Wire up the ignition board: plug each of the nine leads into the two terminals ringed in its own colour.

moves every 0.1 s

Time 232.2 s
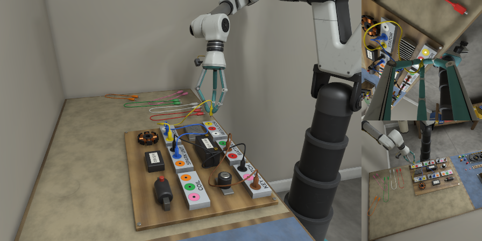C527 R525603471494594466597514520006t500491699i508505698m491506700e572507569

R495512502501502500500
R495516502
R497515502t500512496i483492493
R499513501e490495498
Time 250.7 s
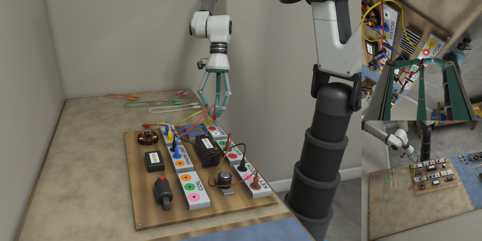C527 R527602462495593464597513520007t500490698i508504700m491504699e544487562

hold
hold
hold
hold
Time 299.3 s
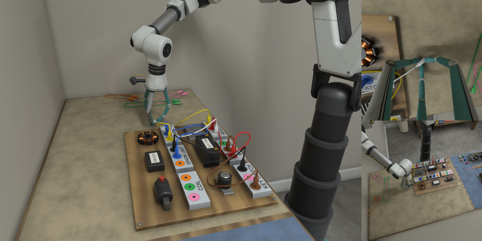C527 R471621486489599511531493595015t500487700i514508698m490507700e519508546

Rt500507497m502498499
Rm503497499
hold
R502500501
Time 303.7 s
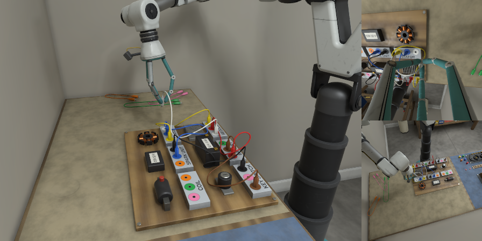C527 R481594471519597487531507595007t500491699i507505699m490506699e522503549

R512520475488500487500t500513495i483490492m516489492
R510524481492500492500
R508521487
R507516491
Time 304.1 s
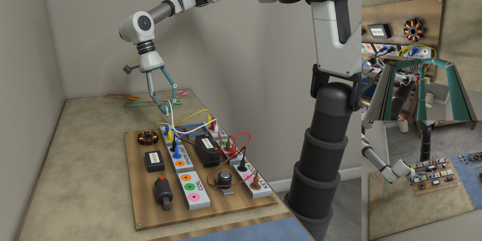C527 R485601464528594479532512594007t500491699i507505699m490506699e519507546

R505510495
hold
hold
R501499499
hold
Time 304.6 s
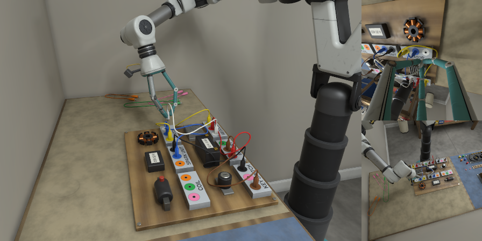C527 R485603463528593478532512594007t500491699i507505699m490506699e518508545

hold
hold
R498505499500501500500
R495511499499502501500
R495515499
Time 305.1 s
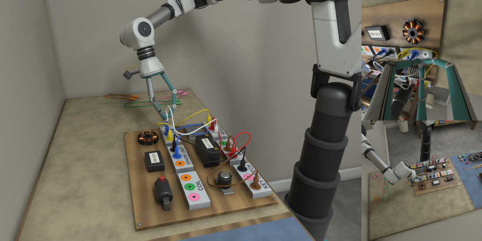C527 R484605463528593478533513594007t500491699i507505699m490506699e518509545

R497514499500502501500
R499511499
R500509499
R501508499
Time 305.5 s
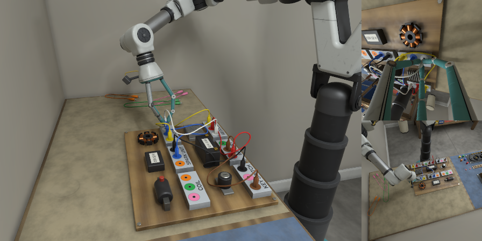C527 R483610463527594477534513593007t500491699i507505699m490506699e517510544

R502507500
R502505500
hold
Rt500515494i481489491m519488492
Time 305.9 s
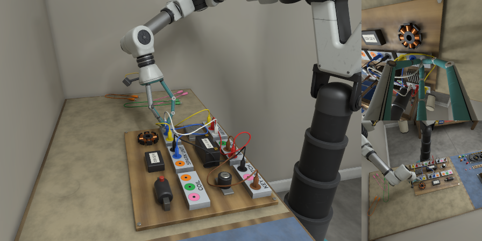C527 R483611463527594477534513593006t500491699i507505699m490506699e517511543

Rt500517494i479487490m522487491
Rt500519492i477486488m524486489
Rt500519493
R502503500
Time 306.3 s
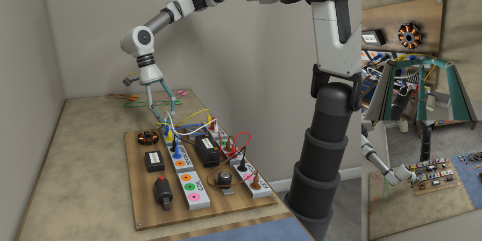C527 R483611463527594477534513593006t500492699i507505699m490506699e517511543

R502505500t500518493
R502508500
R502509500
R502509500
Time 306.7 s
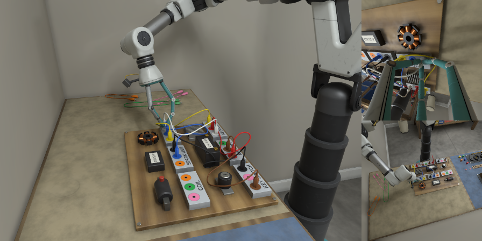C527 R483612463527594477534513593006t500491699i506505698m489505699e517511543

R503508500
Ri480486490m525488489
hold
R503507500m526489490
hold
Rt500519492i479486490m525487489
R504509501
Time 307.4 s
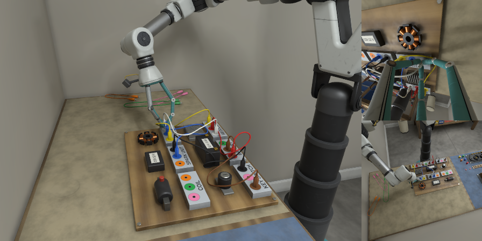C527 R483612463527594477534513593006t500491699i505505698m489505699e516512543

R504510501
R505511501
hold
hold
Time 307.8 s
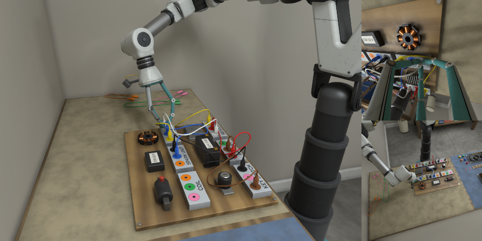C527 R482613463526594477534513593006t500491698i505504697m488503699e517512543

hold
hold
R504502500
R504496499
R503496499
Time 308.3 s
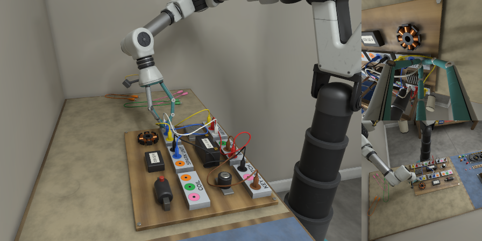C527 R483612463526594477534513593006t500491698i505504697m489504699e517512543

hold
R503497499
Rt500516494i482489492m522489490
Rt500513496i486491494m518490493
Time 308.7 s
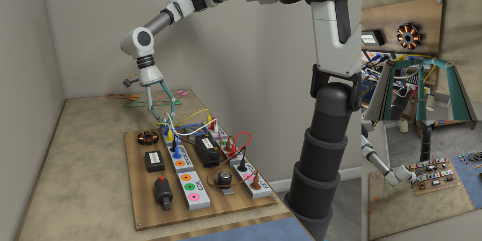C527 R483612463527594478534513593006t500491698i505504698m489504699e517511543

Rt500514495i484490493m519489492
R502496499t500517494i480487491m523487490
R502493499t500515495i482489492m521488491
R502489499t500517494i480487491m523487490
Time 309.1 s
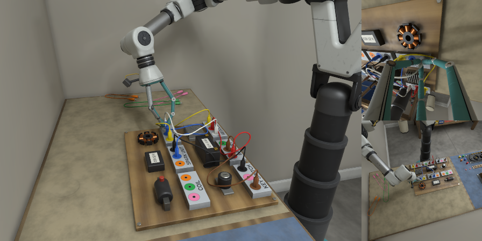C527 R483611463527594478534513593006t500491699i505505698m489504700e517511543

R502485499t500519493i478486489m526486488
R502484500t500516494i482488491m523488490
R501484500t500513496i486490494m519490492
R503485500
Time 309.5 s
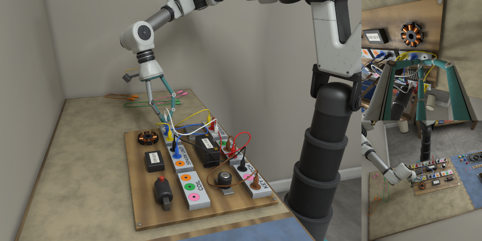C527 R483607463527594478534513593006t500491699i505505698m488504700e518510544

R507486501
R509489501i485490493
hold
R504496500
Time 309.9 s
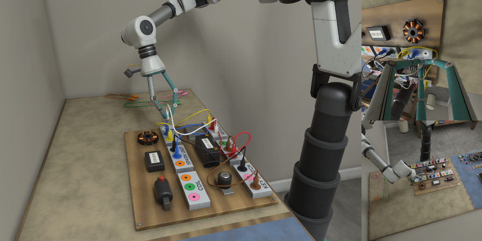C527 R485603463527594478534513593006t500491699i505505698m488504700e519508546

hold
hold
R499505500500501505500
R497512500501502509500
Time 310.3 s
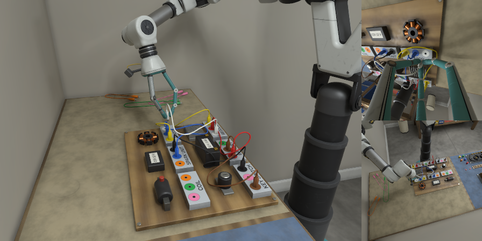C527 R484604463524594477534513593006t500491699i505505698m488504700e519508546

R498515500
R499514499500501505500
R500512499
R501510500
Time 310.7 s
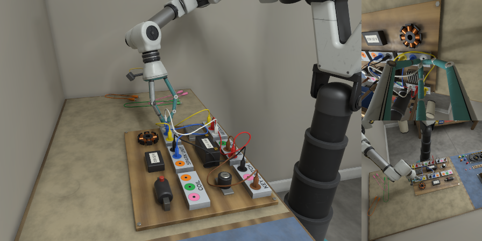C527 R483609463519596478535515593006t500491699i505505698m488504700e520508546

R501509500500500501500
R501507500
R501505499
hold
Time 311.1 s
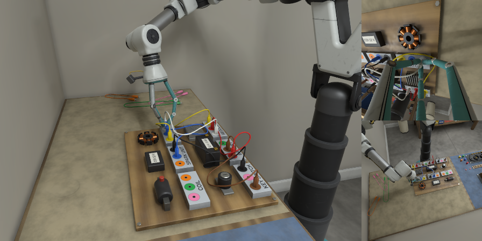C527 R483611463518596477534515593006t500491699i505505698m488504700e519509546

Rt500515495i483488492m522489491
Rt500517493i481487490m524488489
R502501500t500519492i479486489m526487488
hold
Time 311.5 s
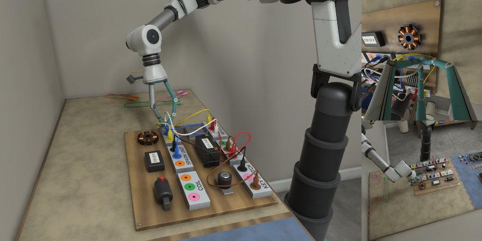C527 R483611463518596477534515593006t500491699i504505697m488503700e519509546

R502503500m527487488
R502506500t500518493
R502509500
R503510500
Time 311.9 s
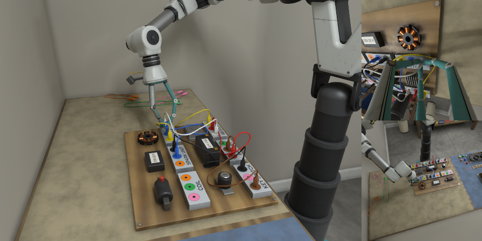C527 R483612463518596477534516593006t500491699i503505697m487502699e519509546

R503510500i481484490m528489488
hold
Rt500519492i482486491m528490488
hold
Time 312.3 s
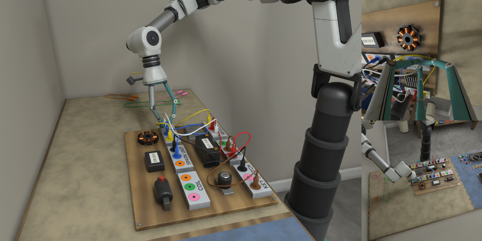C527 R483613463518596477535516592006t500491698i503505697m487502699e519509546

hold
R504508500
hold
R505510500
R506511500
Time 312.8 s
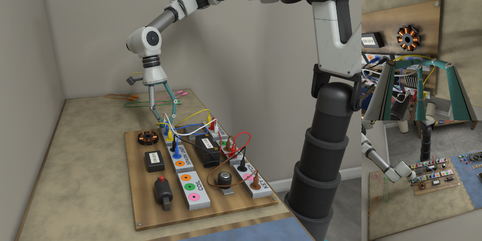C527 R483613463517596477535516592006t500491698i503505696m487501699e519509546

R506512500
hold
hold
hold
R504501500
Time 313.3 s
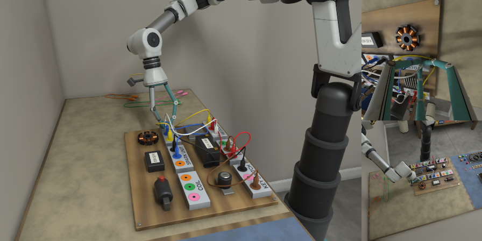C527 R483614463517596477535516592006t500492698i503506696m486501699e519510546

R503496499
R503495499
hold
hold
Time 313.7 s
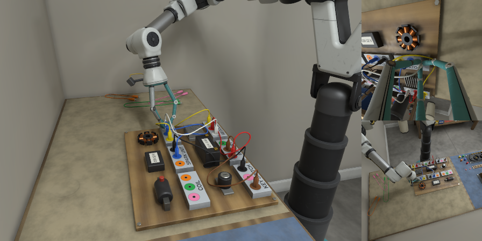C527 R483614463518596478534515593006t500492698i503506697m487502699e519509546

R503497500
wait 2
Rt500496499i504503499m495503500
Rm496503499
Rm496503499
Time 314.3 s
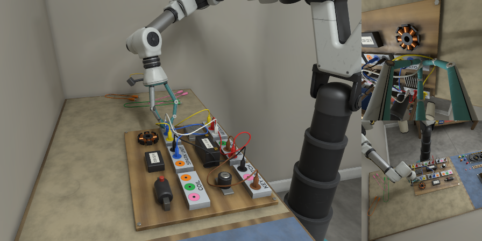C527 R483613463518596478535515593011t500489697i505507696m484503699e519509546

Rt500496499i506503500m494503500
Rt500495499i507504501m495503501
Rt500493500i505503501m497502501
Rt500494502i504500502m500503501
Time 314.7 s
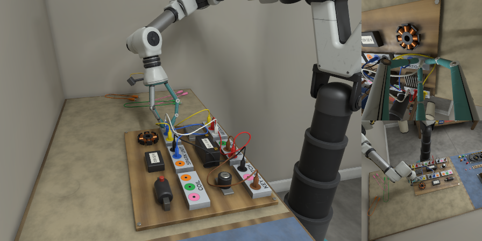C527 R483613463518596478534515593025t500483696i512512697m479507699e519509546

Ri502498502m501503500
Rt500498502i502498502m502503500
Ri501498501
Rt500499501
Rm500501500
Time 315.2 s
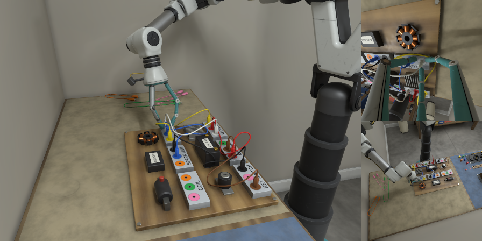C527 R483613463518596478534515593028t500478699i515509699m481511700e519509546

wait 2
R501489499
R501477499501500501500
R501461499503500503500
R503450499506500505500
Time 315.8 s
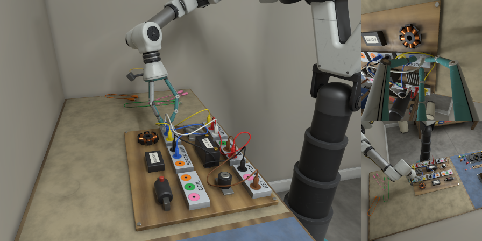C527 R483608463517596479534515593029t500478699i515509699m481511700e520507547

R504440499510504507500
R505435501513510509500
R506437510515518509500
R507443519515525509500
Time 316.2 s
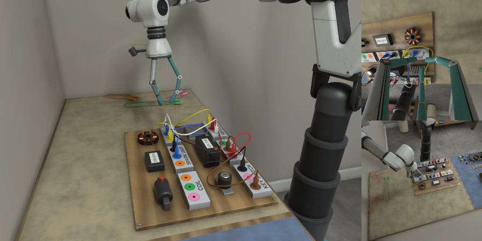C527 R483588465507599490542507591029t500478699i515509699m481511700e522502549

R508456531515530507500
R508468539515532506500
R508481544514534504500
R507490547512536502500
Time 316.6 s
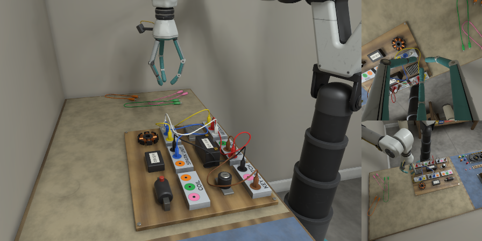C527 R485576477498600505570497571029t500478699i515509699m481511700e526498552

R507495548509537501500e524488516
R507498550506538500500e529489518
R507498550504539499500e533487519
R507499551502540499500
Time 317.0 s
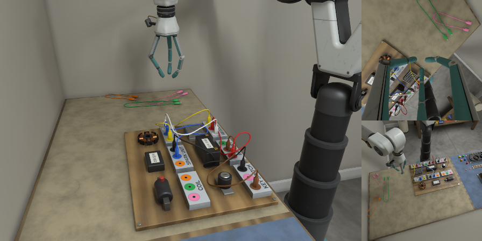C527 R487575494502599513594493535029t500478699i515509699m481511700e535494557

R508501551501541499500
R507502552501541500500
R507507552500541500500
R507513551500540500500
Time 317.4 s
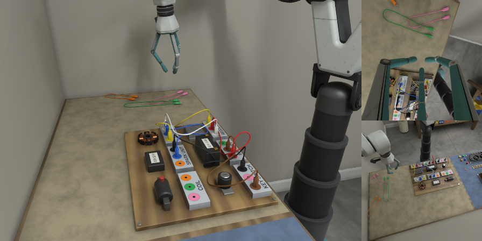C527 R489576511509599511599492489029t500478699i515509699m481511700e547488563

R507525548500540500500
R506535544501540500500
R505545538501539500500
R505551531501536500500e501505501
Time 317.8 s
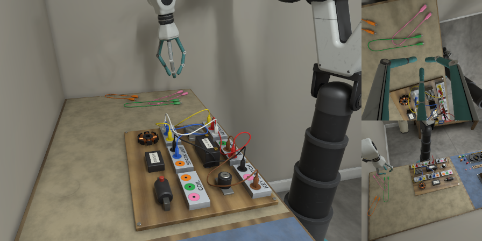C527 R491585524513599507587492451029t500478699i515509699m481511700e554484564

R504552524501529500500
R504549519500522501500
R503542515500514501500
R503535512
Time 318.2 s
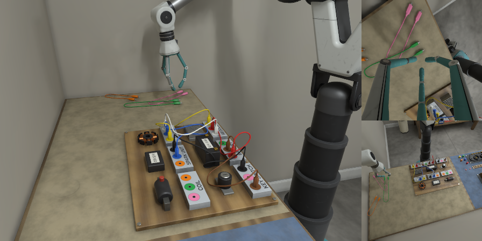C527 R492603533515599502565492424029t500478699i515509699m481511700e552486564

R502527508
R502519505
R501511503
hold
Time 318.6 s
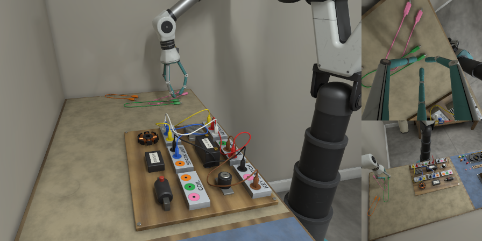C527 R493611535515599502563492423029t500478699i515509699m481511700e550488564

hold
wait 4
R501498498
hold
hold
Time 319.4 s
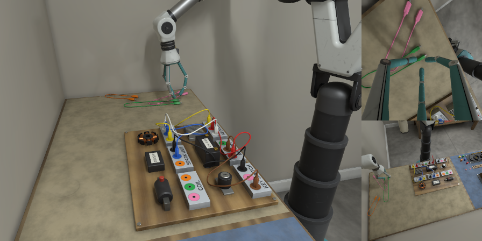C527 R493612536515599502563492423029t500478699i515509699m481511700e549488564

hold
R500508499501498500500
R500517499501497500500
R500522499501497500500
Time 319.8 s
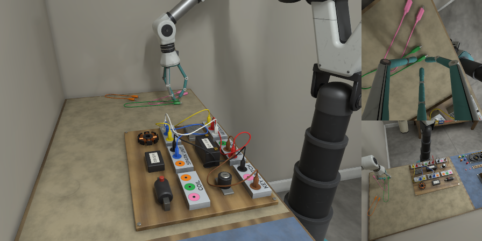C527 R492615535515599503565493424029t500478699i515509699m481511700e548488563

R500521500500498500500
R501515499
R502509499
R503504499
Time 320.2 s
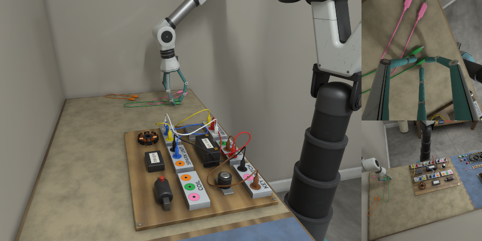C527 R492620535515599503566492425028t500478699i515509698m481511700e545490562

R504504500i500500501
R505504500
R505505501
hold
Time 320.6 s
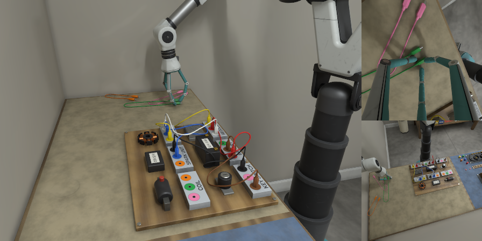C527 R493620536515599503566492425026t500478699i513507697m481511700e545490562

hold
hold
Ri502501502
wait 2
R503504500
R504504500
